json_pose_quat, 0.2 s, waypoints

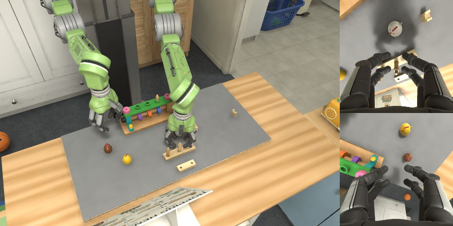R 494 -175 129, 0 0 -100, 44 -90 0, 34, tips 18 -25 147, 18 25 147, -18 25 147, -18 -24 146. L 634 46 61, 0 0 -100, 49 87 0, 24, tips 18 20 146, 18 -20 147, -18 -20 146, -18 20 146. Base. Camera 1131 -249 869, -59 30 -75, 43 90 2
{"right": {"position": [0.494, -0.175, 0.129], "rotation": [0.001, -0.975, -0.224, 0.000], "gripper": 0.034, "thumb": [0.018, -0.025, 0.147], "index": [0.018, 0.025, 0.147], "middle": [-0.018, 0.025, 0.147], "ring": [-0.018, -0.024, 0.146]}, "left": {"position": [0.634, 0.046, 0.061], "rotation": [0.000, -0.254, -0.967, 0.001], "gripper": 0.024, "thumb": [0.018, 0.020, 0.146], "index": [0.018, -0.020, 0.147], "middle": [-0.018, -0.020, 0.146], "ring": [-0.018, 0.020, 0.146]}, "base": [0.000, 0.000, 0.000]}

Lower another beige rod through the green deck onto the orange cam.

{"right": {"thumb": [0.018, -0.026, 0.147], "index": [0.018, 0.025, 0.146]}, "left": {"position": [0.634, 0.045, 0.061], "rotation": [0.000, -0.254, -0.967, 0.000], "index": [0.018, -0.021, 0.147], "ring": [-0.018, 0.021, 0.146]}}
